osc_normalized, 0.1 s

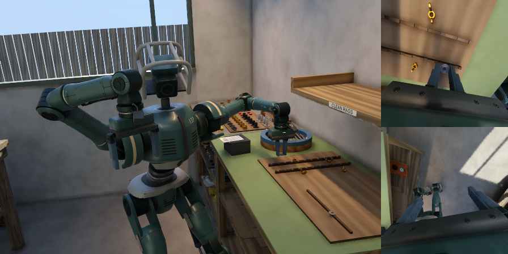R 383 -323 315, 0 0 -100, 0 -100 0, 110. L 270 457 75, 1 0 -100, -47 -88 0, 22. Base. Camera 1108 -655 623, -78 56 -28, 60 80 -7

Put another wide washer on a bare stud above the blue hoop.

[0.000, 0.000, 0.000, 0.000, 0.000, 0.000, -1.00, -0.114, 0.080, 0.009, -0.001, 0.000, 0.047, 0.68, 0.000, 0.000, 0.000]
